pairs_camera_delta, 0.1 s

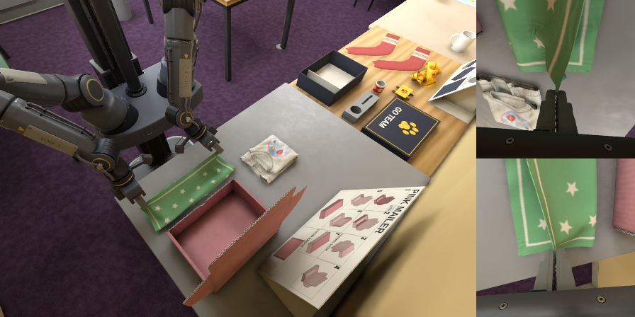R -308 148 815, 19 71 68, 66 42 -62, 2. L -70 -35 941, 49 44 76, -56 -51 66, 1. Base. Camera 832, 2 -55 -83

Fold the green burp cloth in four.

R: position x=-8 y=+3 z=+17 rotation rx=-2.3 ry=+1.6 rz=-1.0 grip=-2 | L: position x=-7 y=+2 z=+18 rotation rx=-1.9 ry=+1.9 rz=+0.1 grip=-1 | base forward=+0 left=+0 turn_left=+0.0
